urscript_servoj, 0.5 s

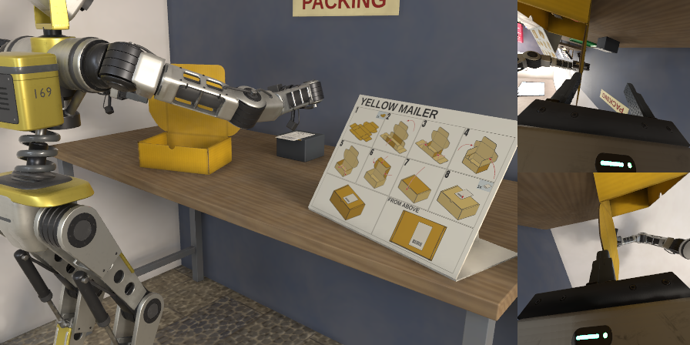R joints 59 41 -40 47 129 -98 -89, 537 -248 185, -4 96 -26, -100 -4 0, 0. L joints 57 61 -64 95 144 -41 -76, 508 148 185, 30 -92 -26, 95 32 0, 79. Torso joints 386. Base. Camera -771 -1086 438, 81 51 -29, 53 -85 -1
servoj([1.0379, 0.7102, -0.7025, 0.8169, 2.2573, -1.7122, -1.5479]) # right
rq_move(255) # right
servoj([0.9875, 1.0564, -1.1224, 1.6647, 2.5120, -0.7224, -1.3330]) # left
rq_move(72) # left
set_torso([0.386])
set_base([0.000, 0.000, 0.0000])

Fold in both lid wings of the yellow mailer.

servoj([0.9392, 0.8132, -0.7057, 1.0369, 2.3317, -1.6188, -1.4971]) # right
rq_move(254) # right
servoj([0.9695, 1.0870, -1.1369, 1.7713, 2.4872, -0.6430, -1.2996]) # left
set_base([0.000, 0.000, 0.0001])
